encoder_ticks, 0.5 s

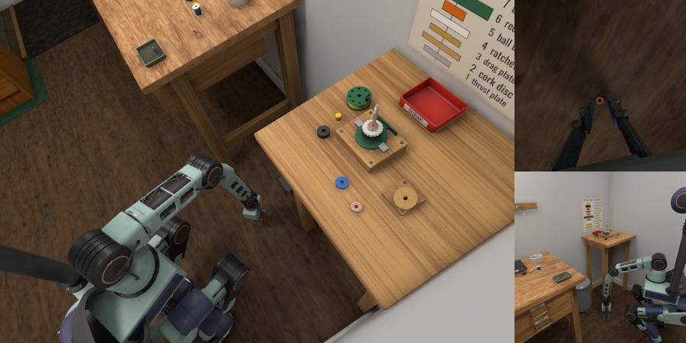R joints -2 107 -3 66 17 8 54, 441 1 35, -1 0 -100, -93 -37 1, 30. Torso joints 19. Base. Camera 187 -513 1479, 27 40 -87, 56 -80 -19
2021,3262,2019,2801,2239,2137,2668,30,19,0,0,2048

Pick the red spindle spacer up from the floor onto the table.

2021,3278,2018,2779,2240,2142,2669,30,19,0,0,2048
